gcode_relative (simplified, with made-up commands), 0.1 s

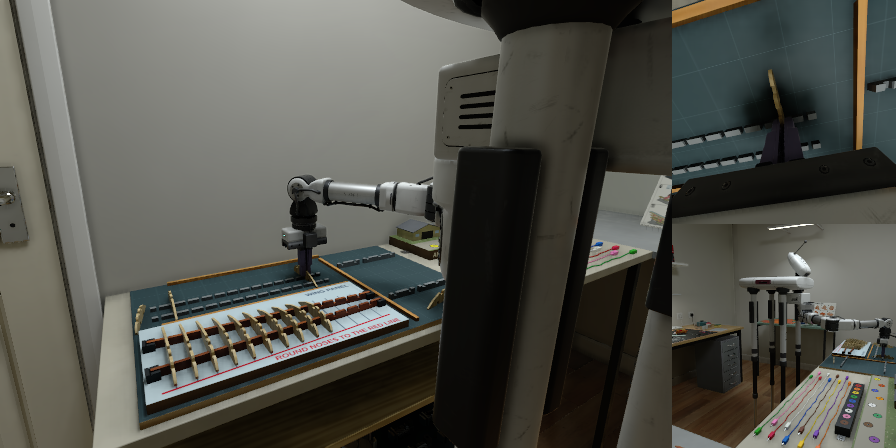R 826 -48 37, 1 0 -100, -1 -100 0, 4. Base. Camera -5 346 388, 84 -49 -24, -51 -86 0

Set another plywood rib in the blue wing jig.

G91 G1 X0.0 Y0.0 Z4.0 A0.0 B0.0 C0.0 S0.0
